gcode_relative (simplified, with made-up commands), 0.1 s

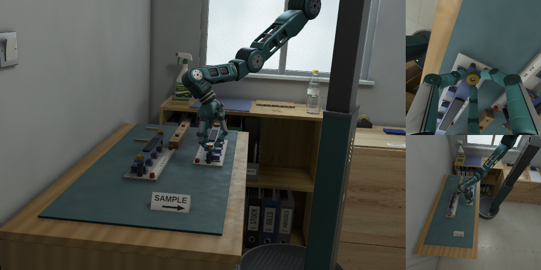R 266 444 948, 0 0 -100, 96 28 0, 34, tips 0 -25 152, 22 13 152, -22 13 152. Base. Camera -368 1832 1409, 41 -87 -27, -90 -44 5

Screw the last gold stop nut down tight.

G91 G1 X-0.4 Y0.0 Z0.3 A-0.2 B0.1 C1.1 S34.2
